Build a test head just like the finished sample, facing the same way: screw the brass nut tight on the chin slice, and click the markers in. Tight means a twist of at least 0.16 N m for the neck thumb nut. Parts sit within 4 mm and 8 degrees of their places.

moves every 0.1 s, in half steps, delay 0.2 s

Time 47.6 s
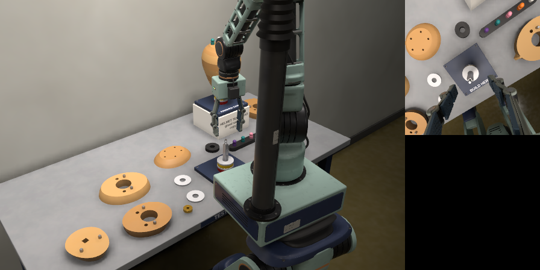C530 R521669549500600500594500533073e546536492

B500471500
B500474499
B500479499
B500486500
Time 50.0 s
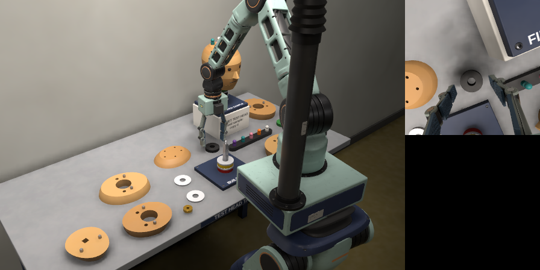C530 R509702586500600500587500549077e545562545

hold
R500512500
R497524500
R497528500
R499524499
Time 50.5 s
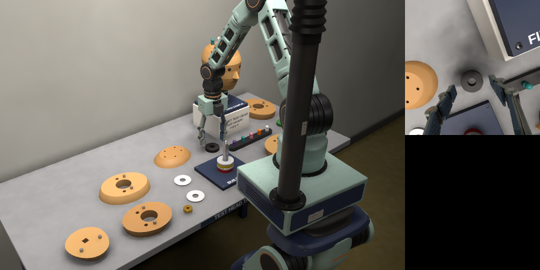C530 R508703586500600500587500549077e544563546

R500514500
R500506500
hold
R499500499500500500469
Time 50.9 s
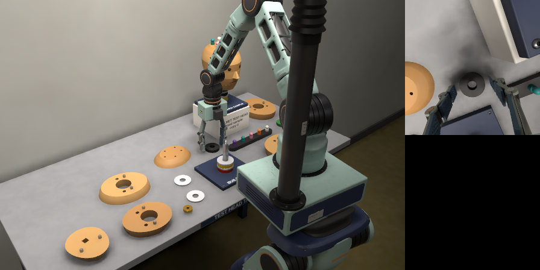C530 R508708586500600500587500549077e543566548

hold
R500500500
hold
hold
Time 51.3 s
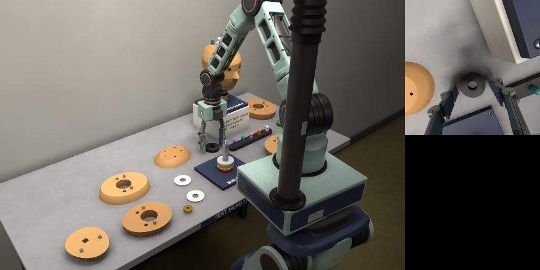C530 R508708585500600500587500549065e542566548

hold
hold
hold
R500500500500500500493
